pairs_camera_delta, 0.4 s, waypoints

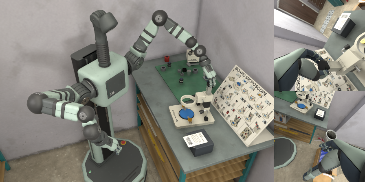R -134 255 1194, -29 45 84, 95 26 18, 81, tips 13 -10 103, 18 89 104, 3 90 105, -11 90 102. L 429 -46 1524, 27 67 69, -35 -60 72, 27, tips 13 -19 104, 20 -59 105, 4 -59 105, -9 -36 47. Base. Camera 1209, -4 -77 -64

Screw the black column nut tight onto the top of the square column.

R: position x=+0 y=+0 z=+0 thumb thumb_x=+0 thumb_y=+0 thumb_z=+0 | L: position x=+1 y=-1 z=+1 rotation rx=+1.7 ry=+38.5 rz=+32.4 grip=-14 thumb thumb_x=+1 thumb_y=-22 thumb_z=-7 index index_x=-2 index_y=+12 index_z=-3 middle middle_x=+1 middle_y=+10 middle_z=-3 ring ring_x=+0 ring_y=+0 ring_z=+0 | base forward=+0 left=+0 turn_left=+0.0
